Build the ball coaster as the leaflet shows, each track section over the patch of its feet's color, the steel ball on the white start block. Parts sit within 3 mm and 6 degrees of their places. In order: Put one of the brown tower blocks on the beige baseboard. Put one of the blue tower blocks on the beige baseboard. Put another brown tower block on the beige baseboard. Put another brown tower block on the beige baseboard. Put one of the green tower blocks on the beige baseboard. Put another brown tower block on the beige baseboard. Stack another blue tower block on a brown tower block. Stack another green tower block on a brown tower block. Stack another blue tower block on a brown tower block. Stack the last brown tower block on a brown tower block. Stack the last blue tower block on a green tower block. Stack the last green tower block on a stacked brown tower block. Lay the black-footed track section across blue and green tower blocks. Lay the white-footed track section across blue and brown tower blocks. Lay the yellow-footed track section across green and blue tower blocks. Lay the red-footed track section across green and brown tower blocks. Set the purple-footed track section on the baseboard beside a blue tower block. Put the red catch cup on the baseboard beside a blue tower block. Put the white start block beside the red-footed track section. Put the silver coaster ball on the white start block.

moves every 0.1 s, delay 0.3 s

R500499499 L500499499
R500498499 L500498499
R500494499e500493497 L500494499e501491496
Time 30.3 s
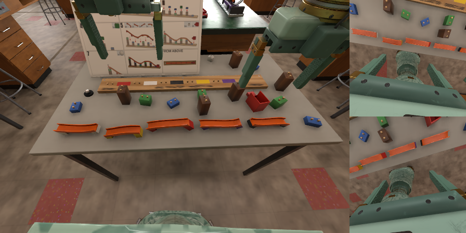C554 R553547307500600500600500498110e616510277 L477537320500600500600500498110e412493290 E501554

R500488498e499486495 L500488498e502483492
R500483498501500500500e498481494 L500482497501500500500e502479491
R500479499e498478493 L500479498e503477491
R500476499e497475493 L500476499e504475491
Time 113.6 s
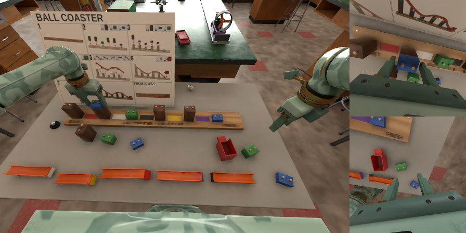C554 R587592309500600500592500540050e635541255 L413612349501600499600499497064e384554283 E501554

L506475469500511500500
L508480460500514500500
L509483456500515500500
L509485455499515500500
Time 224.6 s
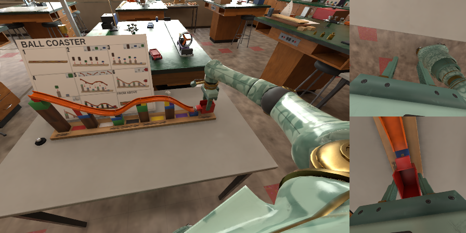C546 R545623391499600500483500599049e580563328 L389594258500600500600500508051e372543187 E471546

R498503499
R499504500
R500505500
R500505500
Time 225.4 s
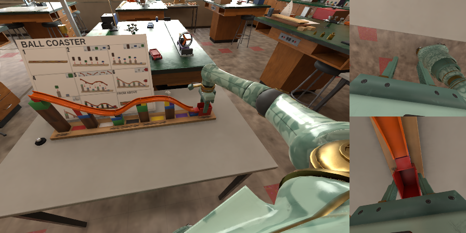C546 R542628391499600499484501599049e577565329 L389594258500600500600500508051e372543187 E471546

hold
R501502500499500500515
hold
R500501500500500500500
hold
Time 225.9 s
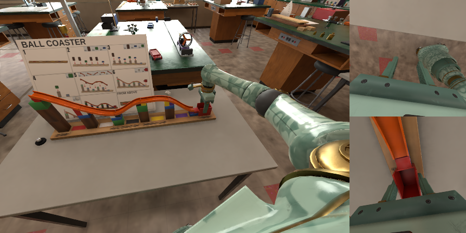C546 R542628391499600499484501599049e577565329 L389594258500600500600500508051e372543188 E471546

hold
hold
hold
R500491499
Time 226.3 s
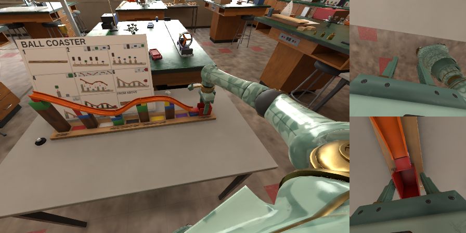C546 R542628391499600499484501599064e576565329 L389594258500600500600500508051e372543188 E471546

R500480499
R500469495500503500500
R499460489500506500500
R498457481500510500500
R497457472500514500500
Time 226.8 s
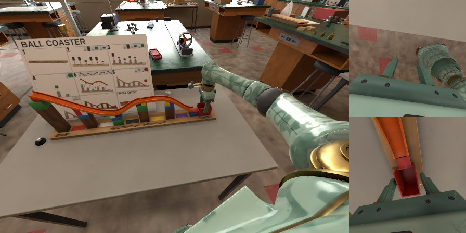C546 R542624391499600499484501599064e578564329 L389594258500600500600500508051e372543187 E471546

R496459467499515499500
R496460466499515499500
R495460465499515500500
R496460465499515500500
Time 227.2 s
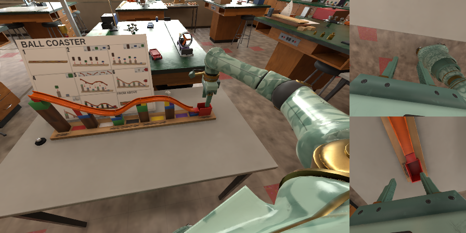C546 R541606383498600500499500600064e587556327 L389594258500600500600500508051e372543187 E471546

R496460465499516500500
R496460465499516500500
R495460465499515500500
R495460465499515499500
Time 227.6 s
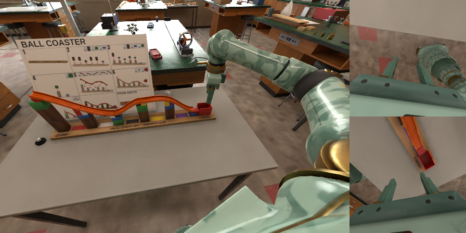C546 R539588368499600501521499598064e596547325 L389594258500600500600500508051e372543187 E471546

R496461467499515499500
R496465470499513500500
R497473476499510500500
R498481483499507500500
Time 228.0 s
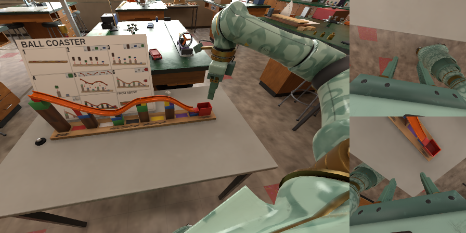C546 R537571352500600501544499590064e600537323 L389594258500600500600500508051e372543187 E471546

R499490492498504500500e500489499
hold
hold
hold
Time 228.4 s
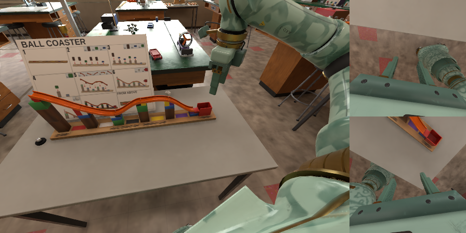C546 R535559342500600501557499582064e600530322 L389594258500600500600500508051e372543188 E471546

R500500499 B501500502
B505501508
B509502515
B514502523
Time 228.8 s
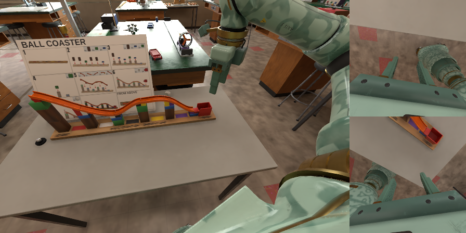C546 R535559341500600499558501581064e600528322 L389594258500600500600500508051e372543188 E471546

B518503530
B521504535
B524505539
B526506542
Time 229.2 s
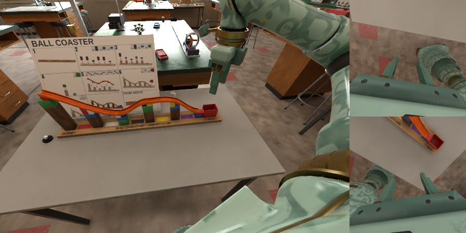C546 R535559341500600500558501581064e600528322 L389594258500600500600500508051e372543188 E471546

B526506542
B524505540
B523505538
B521504534
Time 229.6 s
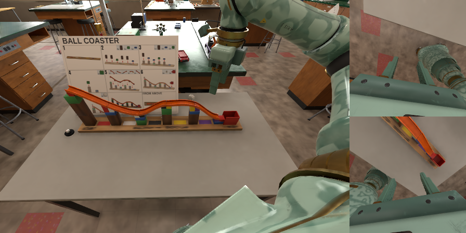C546 R535559341500600499558501581064e600528322 L389594258500600500600500508051e372543187 E471546

B517503527
B512502520
R502499499501500500500 B508502513
hold
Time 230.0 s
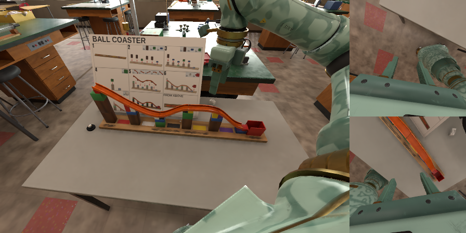C546 R535559341500600499558501581064e600528322 L389594258500600500600500508051e372543187 E471546

hold
hold
hold
hold
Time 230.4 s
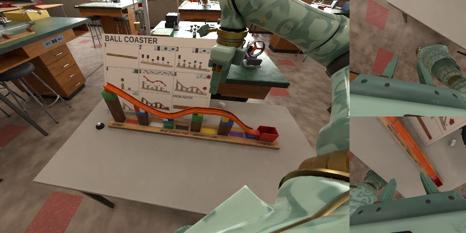C546 R535559341500600500558500581064e600528322 L389594258500600500600500508051e372543187 E471546

hold
R500502500 L500502500
R500508500e500505501 L500508500e499509501
R500515500e501512502 L500515500e498518501
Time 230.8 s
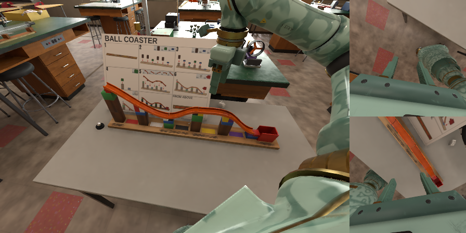C546 R535559341500600500558500581064e600528322 L389594258500600500600500508051e372543188 E471546

R499521501e501519503 L500521500e497523502
R500525501499500500500e501522503 L500526500499500500500e497525502
R501527500e501524503 L500528499e497526502
R500525500e501524503 L500525500e497524500
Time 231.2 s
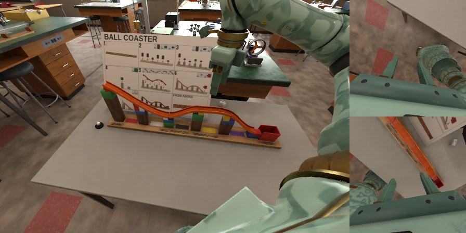C546 R536559340500600500558500581064e601528321 L390594257500600500600500507051e372543187 E471546

R500521500e500521504 L500521500e498521500
R500516499e500517503 L500516499e498517500
R501516499e500517503 L500515499e498516500
R500516500e500517503 L500515500e498516501
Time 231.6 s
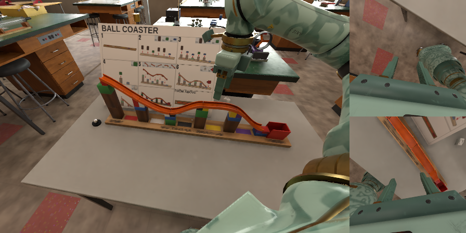C546 R538561336500600499558501581064e604528318 L392596253500600499600500507051e373544183 E471546

R500514500e500516503 L500515500e498515501
R500514499e500516503 L500515500e497515500
R501517499e501520503 L501517499e497518500
R501516499e500522504 L501516499e497520499
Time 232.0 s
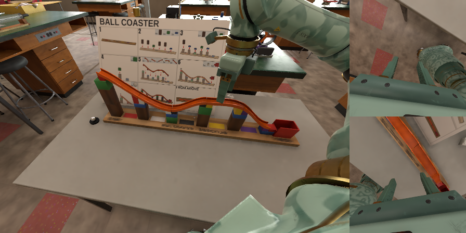C546 R540561333500600499558500581064e606528316 L394596250500600499600500508051e374545180 E471546

R500509498501500500500e499517504 L500509499501500500500e498516499
R501502498
hold
hold
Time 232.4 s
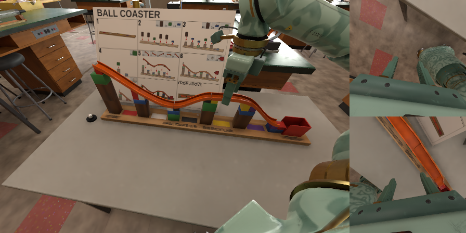C546 R542559329500600499558500581064e608528314 L396594245500600500600500508051e375543176 E471546

L501501500
hold
R501500501500499500500 L500499500
R505499507500497500500 L500493501
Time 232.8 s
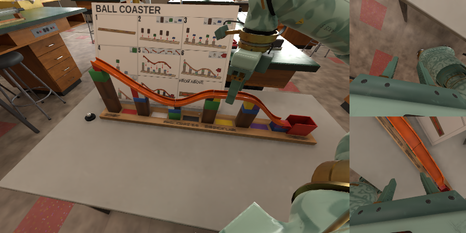C546 R543557327500600500559500581064e609527313 L397592244500600501600500507051e376542175 E471546

R509499516500494500500 L498486504
R516499527500489500500 L496477508
R521498536500485500500 L495469510
R524497540500484500500 L495464512499500500500
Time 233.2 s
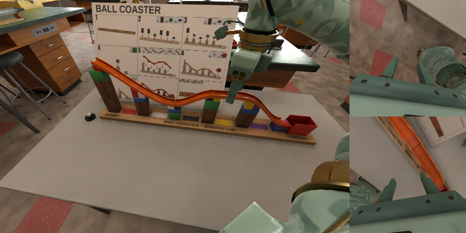C546 R544556329500600500557500582064e609527313 L397591244500600501600500507051e376542175 E471546

R526496543500483500500e501500500 L494461513
R526497544500482500500e497497503 L494463512
R526497544501482500491e494496506 L495468510
R526498544501482500500e492494508 L496477507
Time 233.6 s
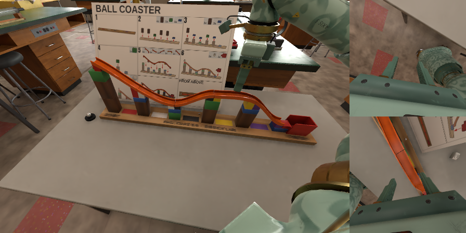C546 R553556343500600500539500592064e610529312 L395578249500600500600500507051e374540181 E471546

R526499544501482500500e490495509 L497485505e500487507
R525502544502482500500 L499492502
R525508543502482499500
R524517540501483499500
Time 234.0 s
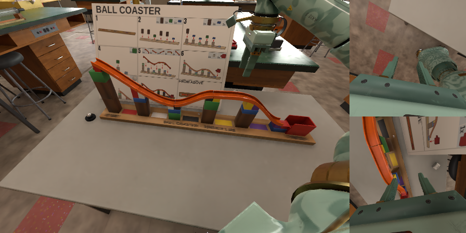C546 R564555363499600499512501599055e608528314 L392564254500600500600500507051e373536189 E471546

R521526537501483500500
R518534531501482500500
R515540525501482499500
R511545519502482499500
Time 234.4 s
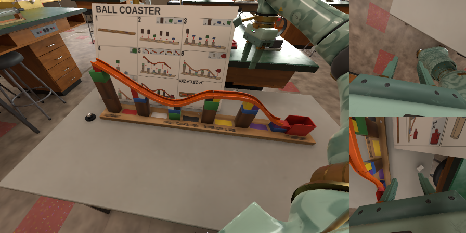C546 R575559383499600499485501599055e600529320 L392563254500600500600500507051e373533189 E471546

R507548513502483500500
R504547508501486500500
R502543505501491500500
R501533503501496500500
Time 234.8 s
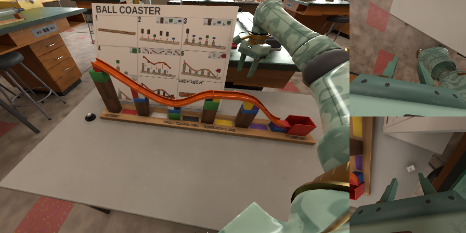C546 R581577394500600499459501591055e593537325 L392563254500600500600500507051e373534189 E471546

R500521501
R499509500
R500502499
hold
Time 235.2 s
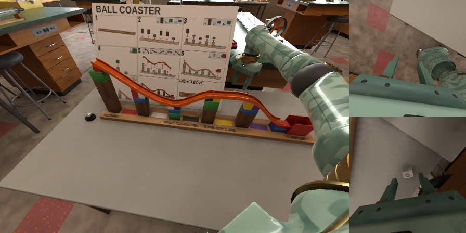C546 R583595397500600499446501584055e591545326 L392563254500600500600500507051e373534189 E471546

hold
hold
R501504500
R501509499501499501500
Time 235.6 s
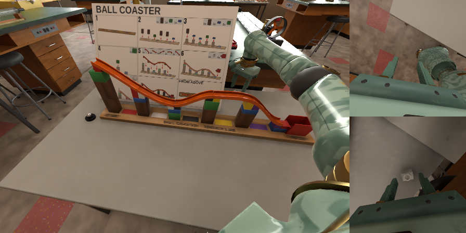C546 R583598397500600500446500584055e591546325 L392563254500600500600500507051e373534189 E471546

R500514499
R501516499
R500514499
R500510499
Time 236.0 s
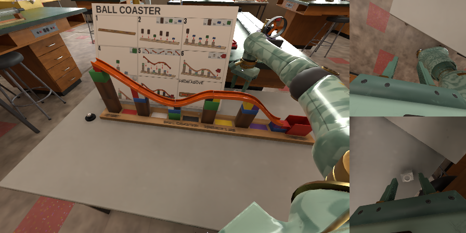C546 R583600397499600500445500584055e592547325 L392563254500600500600500507051e373534189 E471546

R500505499
hold
hold
R501499500500500500464
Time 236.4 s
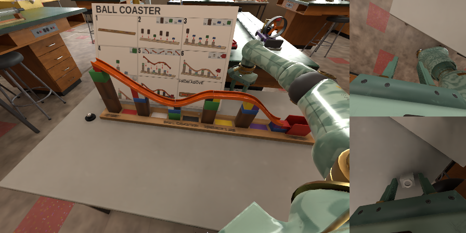C546 R583606396499600500445499584055e592549324 L392563254500600500600500507051e373534189 E471546

hold
hold
hold
hold
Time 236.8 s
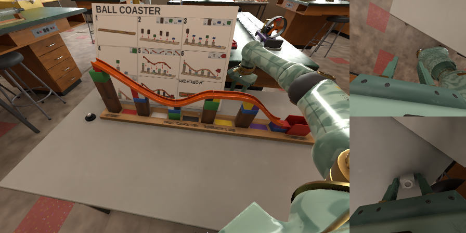C546 R583607397499600500445499584034e592549325 L392563254500600500600500507051e373534189 E471546

hold
R500491499
R500481499
R501468499
R503458497500501500500
R509455491500507500500
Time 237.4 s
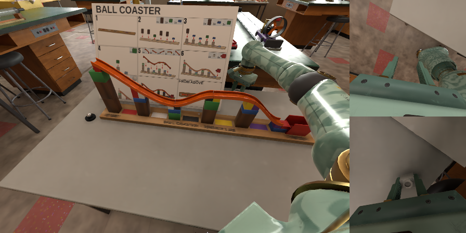C546 R583605396499600500445499584032e592549324 L392563254500600500600500507051e373534189 E471546

R514456484500514500500
R513464474499517500500
R506474465499517500500
R490479463499517501500
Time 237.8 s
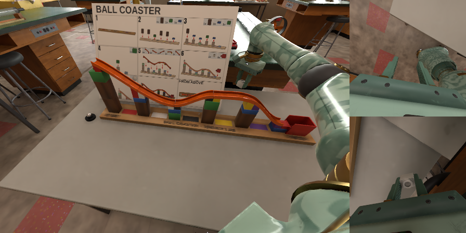C546 R585588395499600501449499586032e596543323 L392563254500600500600500507051e373534189 E471546

R474480464499517501500
R464481468499517500500
R460482470498517500500
R458483472498517501500
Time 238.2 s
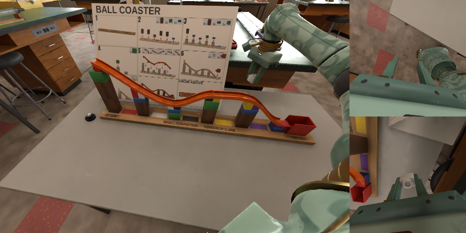C546 R586575381500600502473498596032e609538314 L392563254500600500600500507051e373534189 E471546

R457483473499517501500
R457483474499516500500
R456483475499516500500
R456484476499517500500
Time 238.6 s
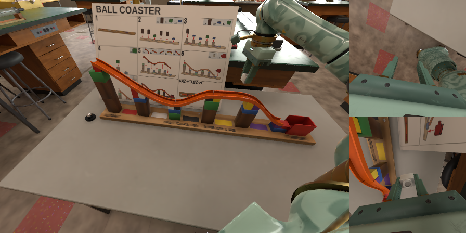C546 R569567368500600501499499600032e610535312 L392563254500600500600500507051e373534189 E471546

R455484476500517501500
R455484475500517501500
R455485476499517500500
R454488476499517500500
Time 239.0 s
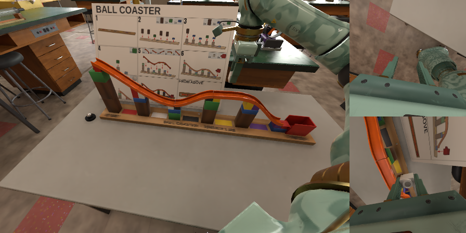C546 R551560357501600501524499597032e605531317 L392563254500600500600500507051e373534189 E471546

R453492476500517501500
R453499475500517501500
R455506476500517501500
R458517478500517501500
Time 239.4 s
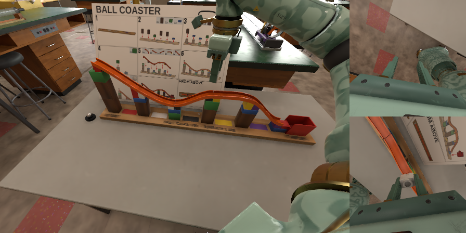C546 R531554346501600501548499588032e594523323 L392563254500600500600500507051e373534189 E471546

R462528480500517501500
R470538484500516501500
R478544488500516501500
R486546492500514501500
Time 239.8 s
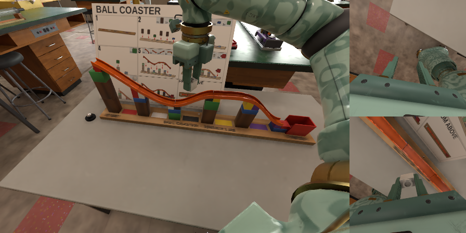C546 R511557336501600501569499572032e580519328 L392563254500600500600500507051e373534189 E471546

R492545495500511501500
R496535497
R499523498
R500512499
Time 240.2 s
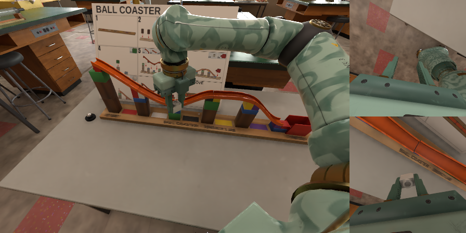C546 R501575331501600500584499554032e572525332 L392563254500600500600500507051e373534189 E471546

hold
hold
hold
R501497499 L500497499
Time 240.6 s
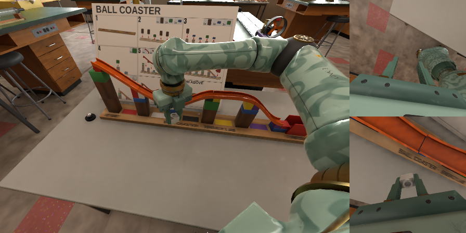C546 R500586330500600500587500550032e572532332 L392563254500600500600500507051e373534189 E471546

R501491499e501490497 L501492499e502488497
R501484499e501478494 L501484499e503478495
R501477499501500501500e501471492 L501477498e504472495
R501473499e501469492 L501474498e505470496
R500471500e500469492 L501472500501500501500e505470497
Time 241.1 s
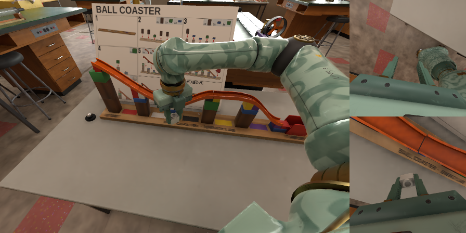C546 R500586331500600500587500550032e572531332 L392562255500600500600500507051e373533189 E471546

R500475500e499472493 L500474500e504473497
R500481499e499478494 L501481499e504478498
R501483500e500480494 L501483500e503480498
R501482500e500479494 L500482500e504479498
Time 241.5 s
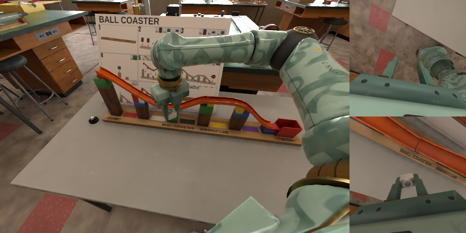C546 R497584335499600501587500550032e569527333 L389561259500600500600500507051e372529192 E471546

R500481499e499478494 L500480500e504478498
R500480500e498477494 L500480500e504476498
R500481500e499479494 L500482500e504477498
R500483500500501500500e498479494 L500483500500500499500e504478498
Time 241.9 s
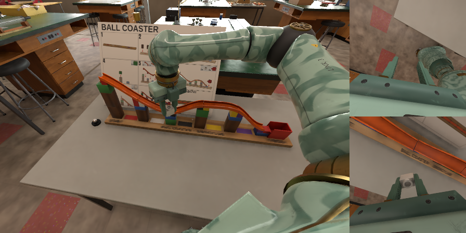C546 R495584339499600501587500550032e567526334 L387561263499600501600501507051e372528195 E471546

R500488500e498482495 L500487500e503480499
R500495500500500500500e498491498 L499495500499500500500e503489500
Le500498500
R500500501
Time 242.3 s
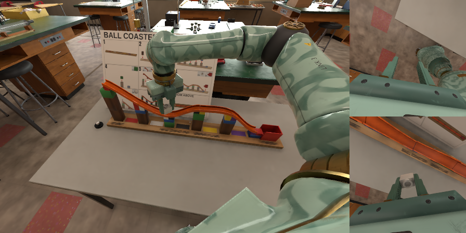C546 R493586343499600500587500549032e564526336 L385562267500600500600500507051e372527198 E471546

R501498500500500500500
L501498499
hold
B502501502
